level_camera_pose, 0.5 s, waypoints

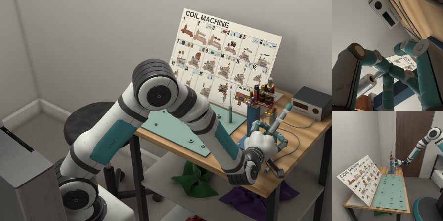R 267 1080 1335, 48 12 87, -86 -8 50, 4, tips 0 -9 131, 28 -9 147, 5 8 132, -6 11 132, -112 -36 130. Base. Camera 1162, -4 59 81, 100 6 0
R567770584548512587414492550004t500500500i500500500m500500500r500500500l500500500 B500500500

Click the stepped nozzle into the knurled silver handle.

R567769583548512587414492550000t500510490m498497498r505491493
